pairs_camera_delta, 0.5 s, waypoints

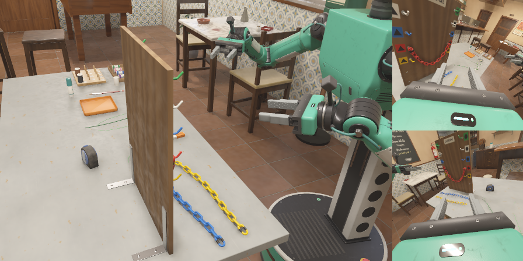R 93 -282 1270, -43 58 -69, -90 -24 36, 55. L 180 -50 824, -86 -12 50, 48 -54 69, 55. Base. Camera 713, 4 -86 -51

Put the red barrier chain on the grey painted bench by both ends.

R: position x=-88 y=+80 z=-136 rotation rx=+0.3 ry=+23.9 rz=-5.6 | L: position x=-67 y=+32 z=-22 rotation rx=+6.0 ry=-14.3 rz=-22.1 | base forward=+0 left=+0 turn_left=+0.0
